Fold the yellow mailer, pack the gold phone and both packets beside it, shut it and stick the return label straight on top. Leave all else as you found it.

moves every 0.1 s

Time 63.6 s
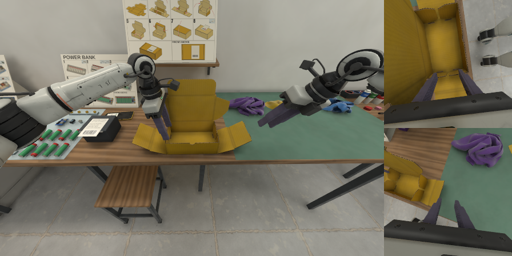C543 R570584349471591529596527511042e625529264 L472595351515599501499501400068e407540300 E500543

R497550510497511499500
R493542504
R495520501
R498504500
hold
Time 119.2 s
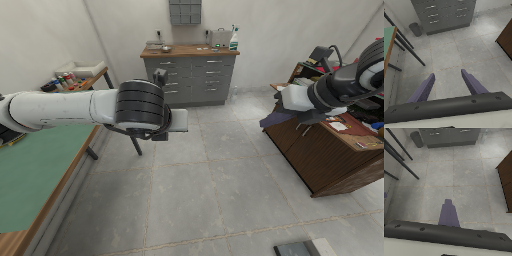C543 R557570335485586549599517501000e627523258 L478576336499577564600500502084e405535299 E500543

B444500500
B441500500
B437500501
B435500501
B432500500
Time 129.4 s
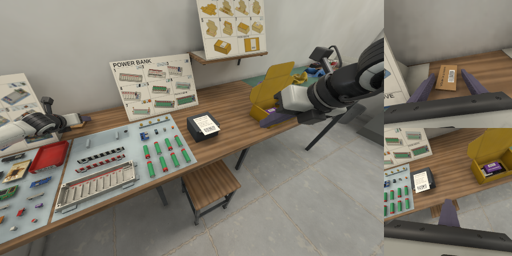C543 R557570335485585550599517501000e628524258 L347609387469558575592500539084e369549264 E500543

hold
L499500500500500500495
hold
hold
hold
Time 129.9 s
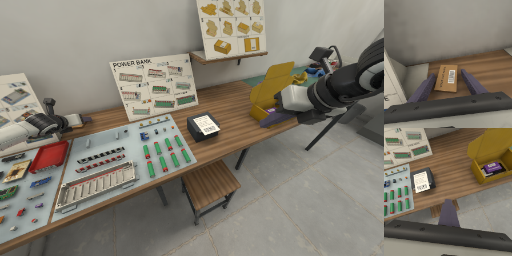C543 R557570335485585550599517501000e627524258 L347610388468558575592500539079e369549265 E500543

L500500500500500500495
hold
L500500500500500500495
hold
L500500500500500500495
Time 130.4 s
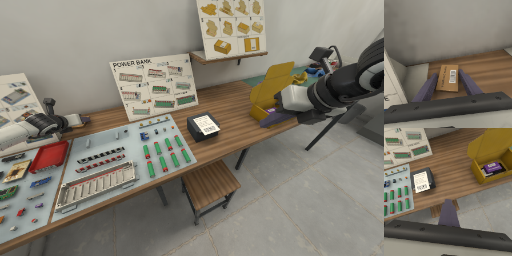C543 R557570335485585550599517501000e627524258 L347610388468558575592500539069e369549265 E500543

hold
L500500500500500500495
hold
L500500500500500500495
hold
L500500500500500500495
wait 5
L499500500
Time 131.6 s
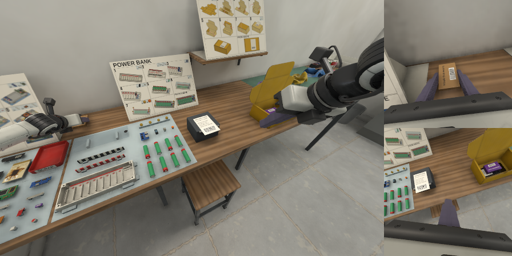C543 R557570335485585550599517501000e627524258 L347610388468558575592500539058e369549265 E500543

hold
hold
hold
L505483489
L510467477
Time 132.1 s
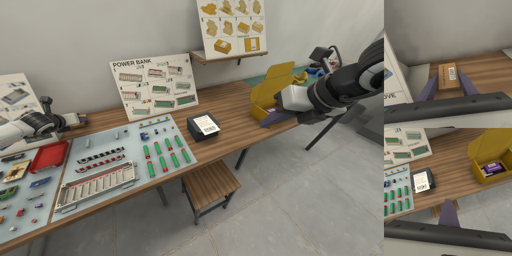C543 R557570334485586550599517501000e628523257 L348605384468557575592500539058e368548262 E500543

L514463468
L518467466
L522468468
L527469471
L536475477500501500500
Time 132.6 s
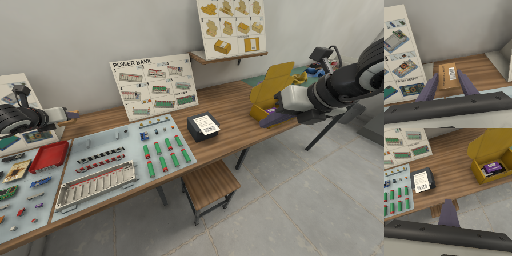C543 R557570335485585550599517501000e627524258 L360587367468557576592500539058e361540245 E500543

L543482483
L547488487499503500500
L549492489498505500500e500497506
L550494490498505499500e502497510
L551495490499505499500
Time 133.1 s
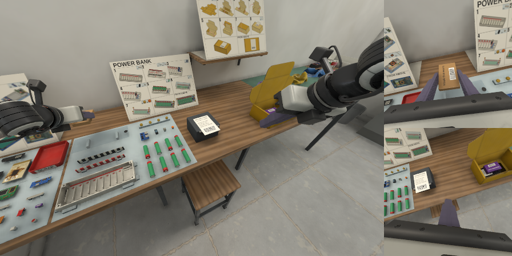C543 R557570335485585550599517501000e627524258 L387581360474559577595500532058e361539246 E500543

L551496490499505500500
L550497491498505500500
L550497491498505499500
L550497491499505499500
L550497491499505500500e511500528
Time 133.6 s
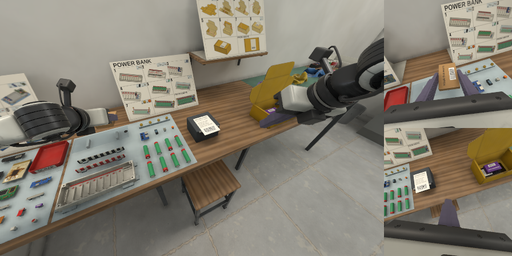C543 R557570335485585550599517501000e628524258 L414579355481561577597500523058e365541258 E500543

L550498491498505500500
L550498491498505500500
L550498491499505499500
L550497491499505499500
L550498491498506500500e527499534
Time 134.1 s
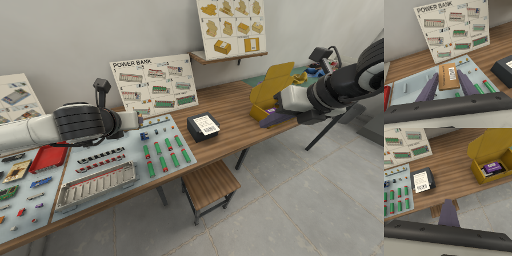C543 R557570335485585550599517501000e628524258 L442578349489563577599500513058e376542276 E500543

L550498492498506500500e531497534
L549498492499505499500e534499532
L549498491499505499500
L550497491499505500500
L550498491499505500500e540496526
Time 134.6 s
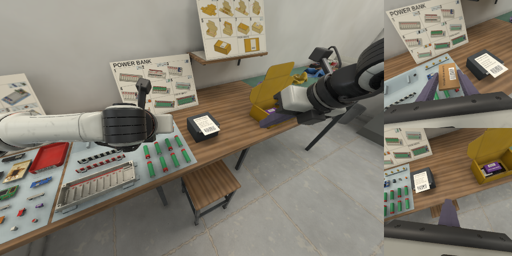C543 R557570335485585550599517501000e628524258 L470577344497565576600501504058e395542294 E500543

L550498491499505499500e542482523
L550498491499504499500e544474520
L547497492e545474516
L528498495e529482508
L508500498e507497502
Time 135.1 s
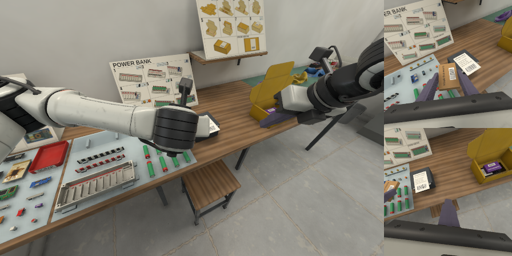C543 R557570334485586550599517501000e627524258 L491576340500565576600500500058e417531303 E500543

Le499500499
L499501499500501500500
L501500500
hold
hold
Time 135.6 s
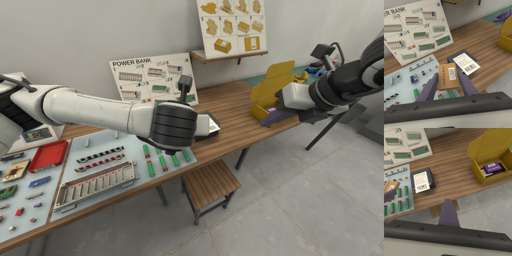C543 R557569335485585550599517501000e627523258 L491575340501565576600500499058e417530303 E500543

B500500496
B500500488
B500500479
R501500500 B500500471
B500500463
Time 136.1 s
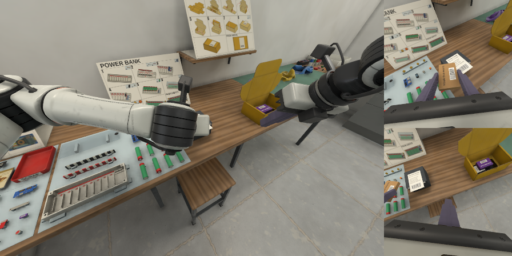C543 R557569335485585550599517501000e627523260 L491575340501565576600500499058e415530302 E500543

L501500500 B500500456
R501500499 B500500449
B500500443
B500500437
B500500432
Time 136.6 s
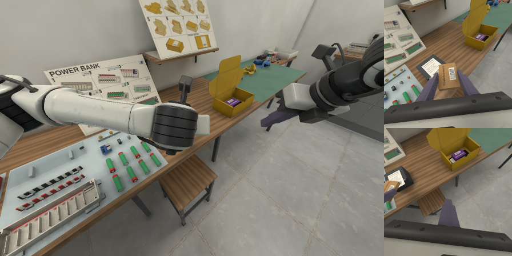C543 R557569334485585550599517501000e626523261 L491575340501566576600500499058e415530301 E500543

B500500428
B500500425
L501500500 B500500422
B500500420
R501500500 B500500419
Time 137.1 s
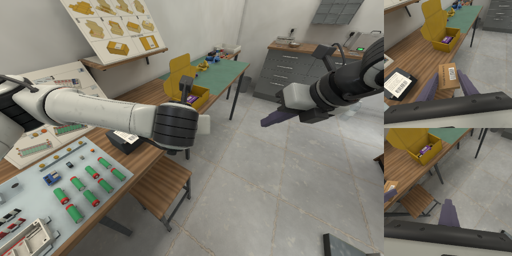C543 R557569334485585550598517501000e626523261 L492575340501566576600500499058e414530300 E500543

B500500419
B500500421
B500500423
B500500425
B500500429
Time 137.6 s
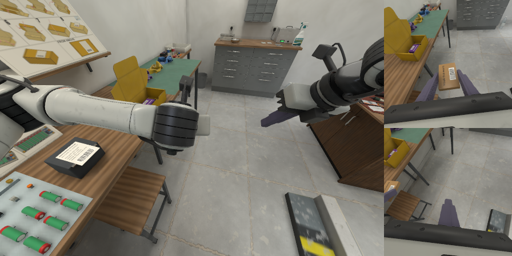C543 R557569334484585550598517501000e626523261 L492575340501566576600500499058e415530301 E500543

B500500433
R499500500 B500500438
B500500444
L499500499 B500500451
B500500458
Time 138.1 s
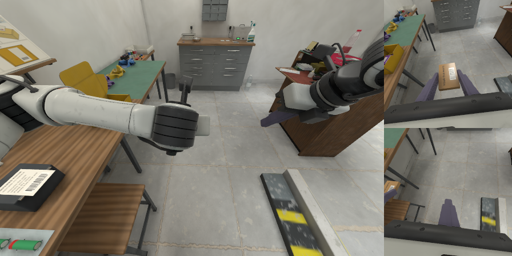C543 R557569334484585550598517501000e627523259 L492575340501565576600500499058e416530302 E500543

R499500500 B500500466
B500500474
B500500482
L499500500 B500500490
R499500501 B501500497
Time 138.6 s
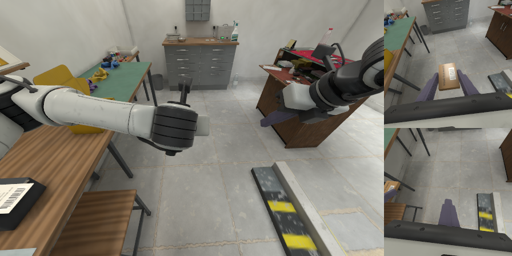C543 R557569334485585550598517501000e627523258 L491575340501565576600500499058e417530303 E500543

B505500500
B511500500
L500500501 B518500500
B524500500
B530500500
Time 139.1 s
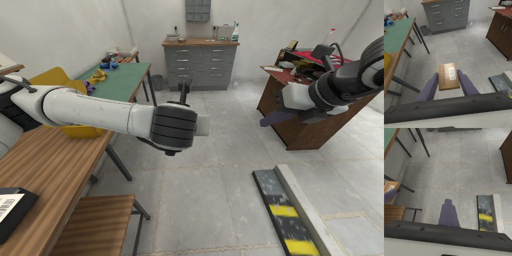C543 R557569335485585550599517501000e627523256 L491575340501565576600500499058e417530301 E500543

B535500499
B540500499
B545500500
B550500500
B554500500
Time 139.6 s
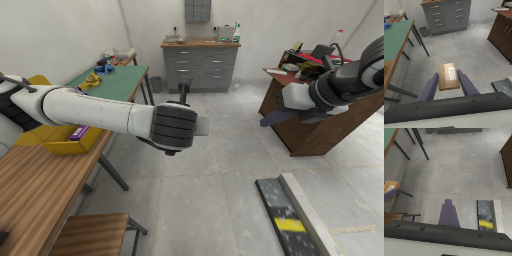C543 R557569335485585550599517501000e627523255 L491575340501565576600500499058e417530300 E500543

B558500500
R500500500 B561500500
B564500500
B567500500
B569500500
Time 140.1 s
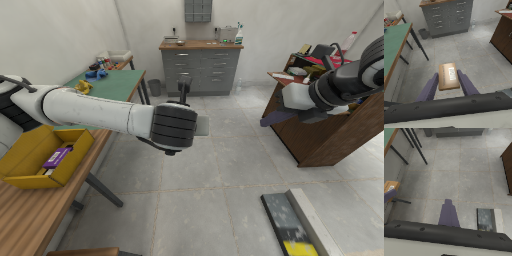C543 R557569335485585550599517501000e627523254 L491575340501565576600500499058e417530299 E500543

B570500499
B571500499
B572500500
B572500500
B571500500
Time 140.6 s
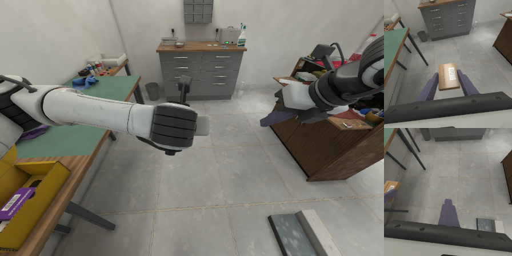C543 R557569334485585550599517501000e627523254 L491575340501566576600500499058e417530299 E500543

B569500500
B567500500
B565500500
B563500500
B560500499
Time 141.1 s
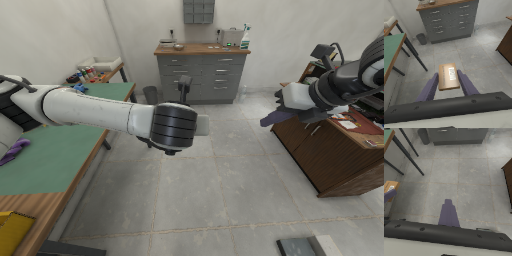C543 R557569334485586550599517501000e627523254 L491575340501566576600500499058e417530299 E500543

B556500499
B551500500
B547500500
B542500500
B537500500
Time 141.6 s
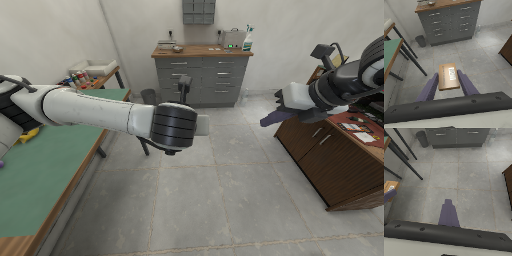C543 R557569334485586549599517501000e627523256 L491575340501566575600500499058e417530301 E500543

B532500500
B526500500
B520500500
B514500500
B508500500
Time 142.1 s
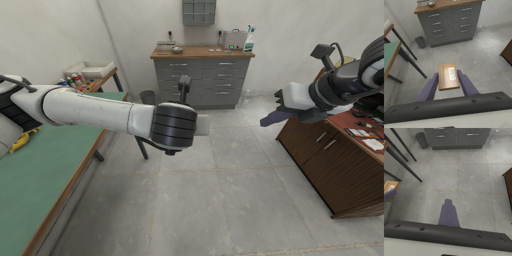C543 R557569334485586549599517501000e627523257 L491575340501566575600500499058e417530302 E500543

B503500501
B500500505
B499500511
B500500517
B501500524
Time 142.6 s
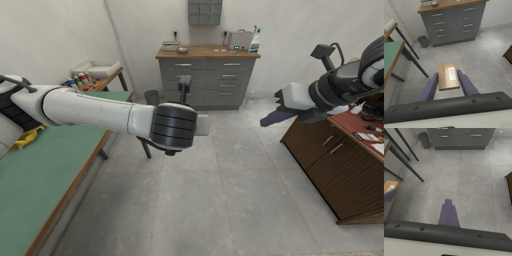C543 R557569335485585550599517501000e628523257 L491575340501565576600500499058e418530304 E500543

L499500500 B501500531
R499500500 B500500537
L499500500500499500500 B500500542
B500500547
R500500501 B500500552
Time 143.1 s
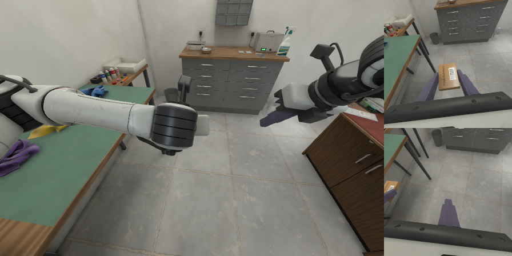C543 R557569335485586550599517501000e628523255 L491575340500565576600500500058e419530305 E500543

B500500558
R499500500 B500500562
L499500500 B500500566
B500500570
B500500574
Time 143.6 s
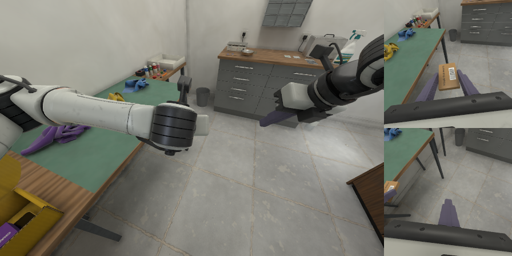C543 R556569335485586549599517501000e628523254 L491575340500565576600500500058e419530305 E500543

B500500576
B500500578
B500500580
B500500582
B500500583
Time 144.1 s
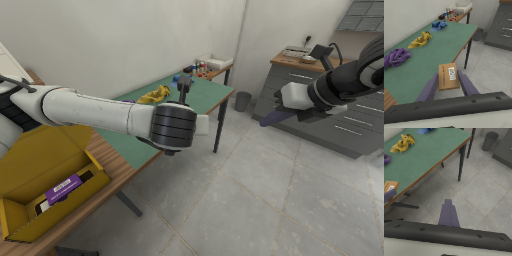C543 R556569335485586549599517501000e628523254 L491575340500565576600500500058e419530305 E500543

B500500583
B500500583
B500500582
B500500581
B500500579
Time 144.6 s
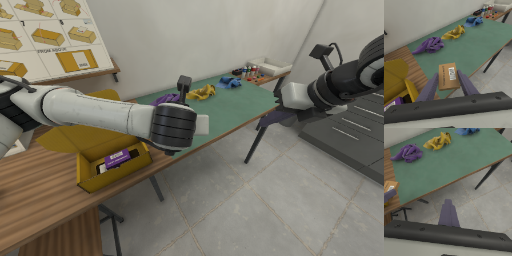C543 R556569335485586549599517501000e628523254 L491575340500565576600500500058e419530305 E500543

B500500577
B500500575
B500500572
B500500568
B500500563
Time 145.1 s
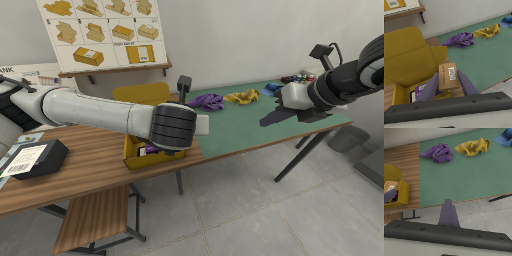C543 R556569335485586549599517501000e628523255 L491575340500565576600500500058e419530305 E500543

B500500559
B500500554
B500500549
B500500544
L501500500 B500500539
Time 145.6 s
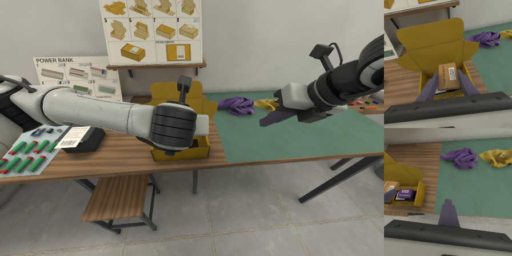C543 R556569335485586549599517501000e628523256 L491575340500565576600500500058e418530304 E500543

B500500533
R501500500 B500500526
B500500520
B500500513
R501500499 L501500500 B500500507
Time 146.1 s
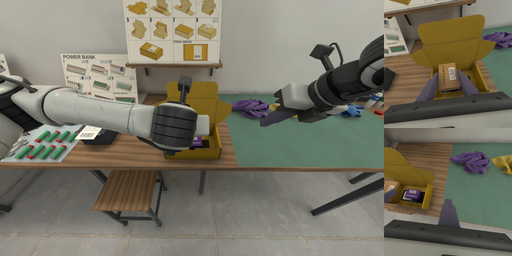C543 R557569335485586550599517501000e627523258 L491575340500566576600500500058e417530303 E500543

hold
hold
hold
hold
L506508506502500500500
L512517512503501500500
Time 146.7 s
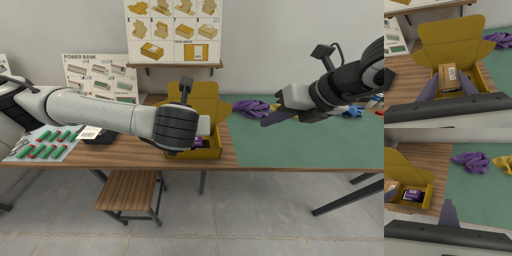C543 R557569334485585550599517501000e628523258 L492576341500565576600500500058e418531304 E500543

L513521514504501500500
L510521512504501500500
L507524509
L505526507502500500500
L503527504
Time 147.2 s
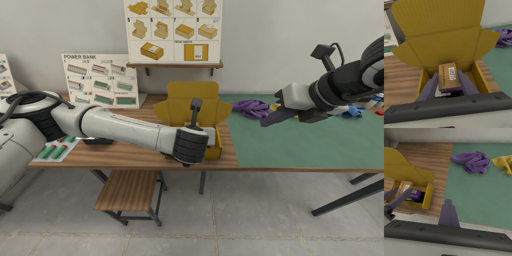C543 R557569334485585550599517501000e628523258 L497589348501560580600501499058e423538305 E500543

L500526502
L499521502
L500515501
L500511499
L500508499
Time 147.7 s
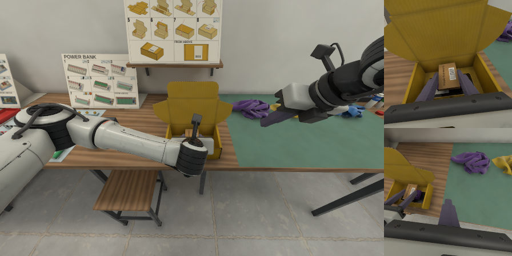C543 R557569334485585550599517501000e627523258 L497600348501560580600500499058e424545304 E500543

L500504500
L500501500500501500514
L500501500
hold
hold
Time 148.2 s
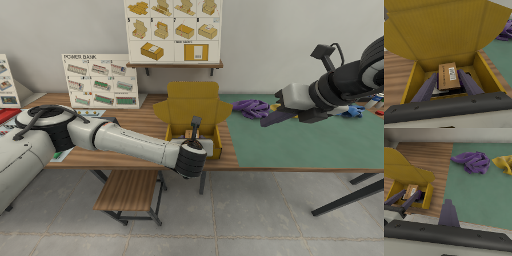C543 R557569334485585550599517501000e627523258 L498601348501560580600500498072e424545304 E500543

hold
hold
L500488500e501490501
L500476499e500484501
L500470498e498483501
R500498500501498500500 L499471497e496483501
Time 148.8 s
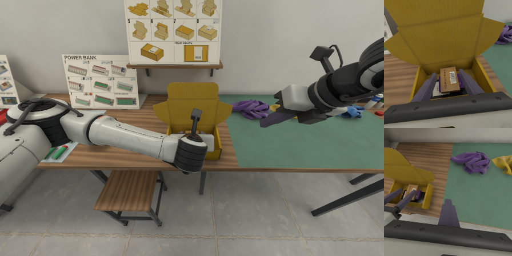C543 R557569334485585550599517501000e628523258 L497593348502560580600500498072e423540305 E500543

R500488502503490498500 L492469495499502500500
R499477504506481496500 L485466492499507501468
R496475508507476495500e502495495 L479467492497517503500
R492478512507475495500 L476470493495526504500
R488483517508475495500 L472473496495531505500
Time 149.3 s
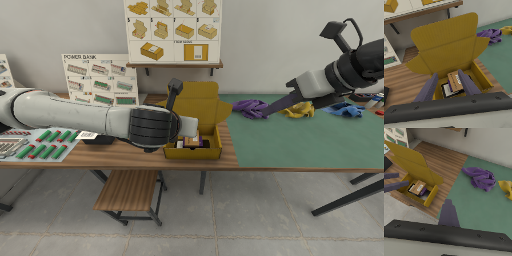C543 R555558338473582551593509536000e628523256 L489575344518564575596504474053e401528297 E500543

R486488519508476495500 L471475498495532505500
R486491519507477496500 L472477500495530504500e447490452
R486494519507479496500 L473479501496527503500e462492459
R486495519507480496500 L473480502496526503500
R486495518507480496500 L472481503496527504500
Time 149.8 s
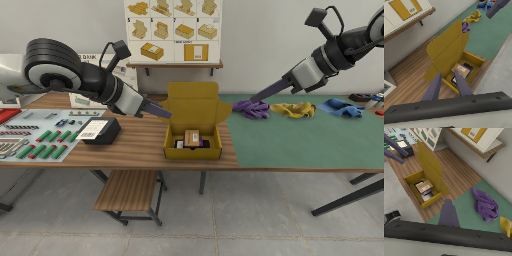C543 R547554349458578547569494572000e624522264 L473562344548572551568506427040e375524274 E500543

R486496518507479496500 L472481504496528504500
R486496520507477496500 L471480506496530505500
R485496521507477496500 L473481510496531505500
R485496520507479496500 L484488516496529505500
R486496518507480496500 L495494522496526504500
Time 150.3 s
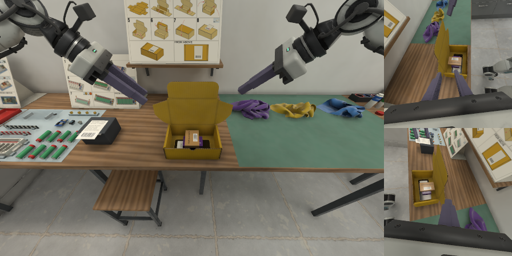C543 R539551359447577536533480592000e616522276 L459552350560578515520503402040e380524280 E500543

R487497518507479496500 L505501527497520504500
R486496520507478495500 L515507531498512503500
R488497516506483496500 L515509524499506502500
hold
R499499500501499500500
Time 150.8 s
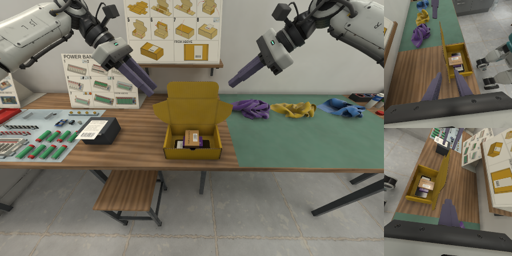C543 R533550367442577526502469595000e605522287 L463553361560580498498499400040e399522295 E500543

hold
L501501501
hold
R497500500 L502503500
R484500500e494494503 L509512500
